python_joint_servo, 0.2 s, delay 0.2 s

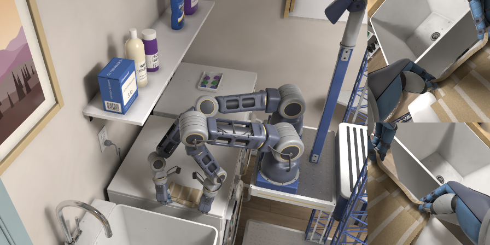R joints -16 86 34 57 -17 46 -57, 650 217 18, -21 -33 -92, -12 94 -31, 0, tips 13 33 106, 20 42 106, 2 39 106, -10 39 102. L joints 24 67 12 137 33 -45 44, 498 217 18, 17 -35 -92, -4 -94 35, 0, tips 11 -33 105, 16 -42 105, 2 -39 105, -11 -39 102. Torso joints 733. Camera 259 1223 1377, 23 -73 -64, -96 -29 -1
right.servo_j([-0.285, 1.507, 0.590, 0.996, -0.300, 0.803, -0.991])
right.gripper.move(0.000)
right.move_thumb(0.013, 0.033, 0.106)
right.move_index(0.020, 0.042, 0.106)
right.move_middle(0.002, 0.039, 0.106)
right.move_ring(-0.010, 0.039, 0.102)
left.servo_j([0.421, 1.176, 0.203, 2.392, 0.580, -0.777, 0.764])
left.gripper.move(0.000)
left.move_thumb(0.011, -0.033, 0.105)
left.move_index(0.016, -0.042, 0.105)
left.move_middle(0.002, -0.039, 0.105)
left.move_ring(-0.011, -0.039, 0.102)
torso.move(0.733)

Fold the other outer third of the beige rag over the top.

right.servo_j([-0.270, 1.452, 0.600, 1.026, -0.291, 0.825, -0.986])
right.move_thumb(0.015, 0.058, 0.095)
right.move_index(0.016, 0.028, 0.100)
right.move_middle(0.004, 0.031, 0.102)
left.servo_j([0.403, 1.080, 0.204, 2.436, 0.625, -0.734, 0.747])
left.move_thumb(0.015, -0.055, 0.096)
left.move_index(0.016, -0.029, 0.100)
left.move_middle(0.004, -0.032, 0.102)
